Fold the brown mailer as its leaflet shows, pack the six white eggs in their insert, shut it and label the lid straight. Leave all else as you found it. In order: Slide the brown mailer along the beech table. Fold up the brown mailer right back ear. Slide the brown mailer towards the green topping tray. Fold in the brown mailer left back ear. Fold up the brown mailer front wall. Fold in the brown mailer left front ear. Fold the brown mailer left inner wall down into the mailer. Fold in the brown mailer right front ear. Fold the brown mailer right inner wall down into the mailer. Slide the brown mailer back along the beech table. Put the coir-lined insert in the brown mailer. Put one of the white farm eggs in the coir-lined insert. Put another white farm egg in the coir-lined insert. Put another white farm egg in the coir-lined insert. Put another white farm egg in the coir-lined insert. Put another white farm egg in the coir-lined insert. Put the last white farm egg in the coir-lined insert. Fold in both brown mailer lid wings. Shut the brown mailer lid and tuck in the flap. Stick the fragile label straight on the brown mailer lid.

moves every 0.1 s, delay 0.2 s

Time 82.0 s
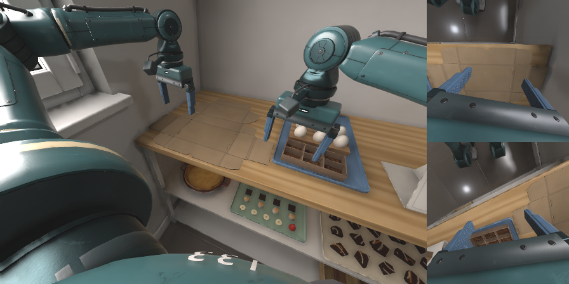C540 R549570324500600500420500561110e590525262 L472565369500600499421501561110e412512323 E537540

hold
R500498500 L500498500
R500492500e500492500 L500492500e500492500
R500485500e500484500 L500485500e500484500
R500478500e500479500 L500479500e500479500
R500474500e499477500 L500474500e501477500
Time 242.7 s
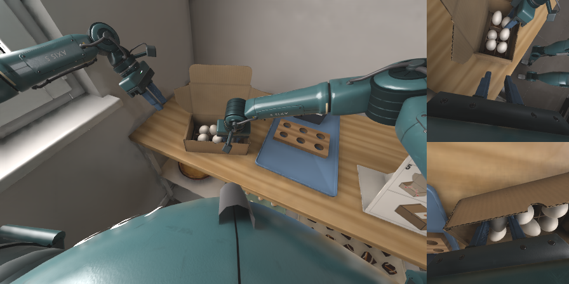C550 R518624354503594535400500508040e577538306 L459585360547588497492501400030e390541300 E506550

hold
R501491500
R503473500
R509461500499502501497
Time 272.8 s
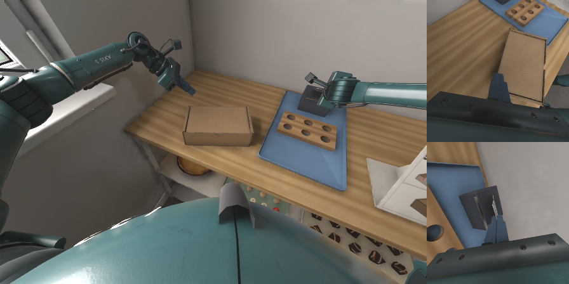C550 R610585385541547578522412542000e616530281 L484586380567574509504509400000e407547311 E506550

R468471484498494501500e502480490
R454486486497494501500e495485501
R445495487497493500500e490490509
R444498487497493501500e488492512
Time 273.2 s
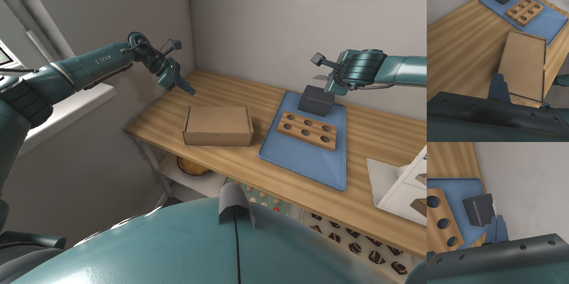C550 R599570379534550580519413546000e619521274 L484586380567574509504509400000e407547311 E506550

R442498487497493501500e485491515
R442499487497493501500e482491517
R442500486497493501500e479492518
R443500486498493501500e477492518
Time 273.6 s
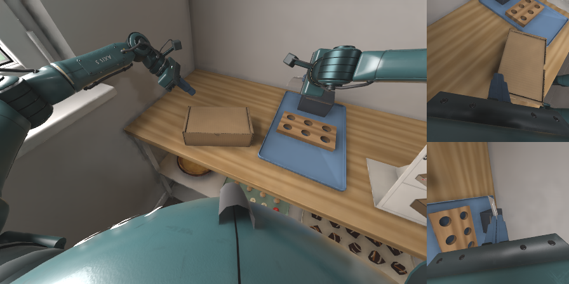C550 R574569373525554580514416552000e614518279 L484586380567574509504509400000e407547311 E506550

R443501485498493501500
R443503485497494500500
R443504484497494500500
R443504484498494501500e467495519
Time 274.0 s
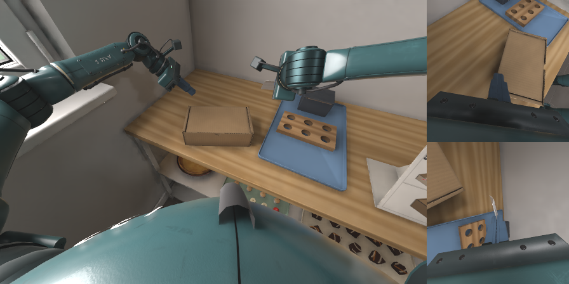C550 R549569366516557581510418556000e604514287 L484586380567574509504509400000e407547311 E506550

R444504484498493501500e465496518
R445505486498493501500e464499517
R451515490498494501500e465506517
R460523495498496501500
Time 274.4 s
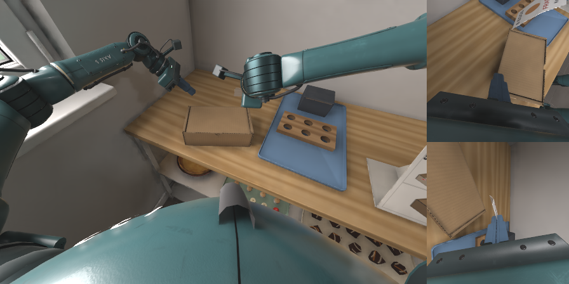C550 R524570360508560580505420560000e590512295 L484586380567574509504509400000e407547311 E506550

R477517499
R493506500500499500500
R500500499500499500500
hold
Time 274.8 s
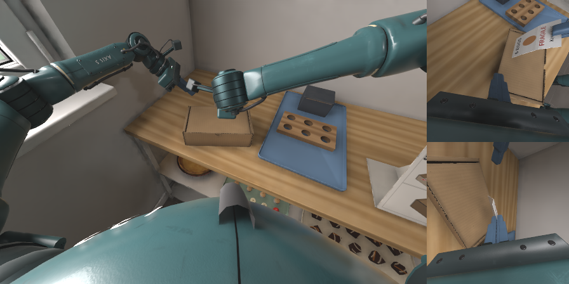C550 R510577358504562579503421561000e577516302 L484586380567574509504509400000e407547311 E506550

hold
hold
R501508501 L513501495499503500500
R500515502 L526503490497506500500
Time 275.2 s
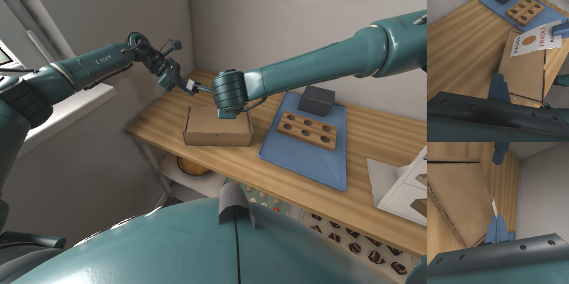C550 R510577357503562579503421562000e577516302 L484586380567574509504509400000e407547311 E506550

R500518500 L532504488495507500500
R500518496 L531504488495507500500
R500517494 L530504489497506500500
R500517493 L530505491498505500500
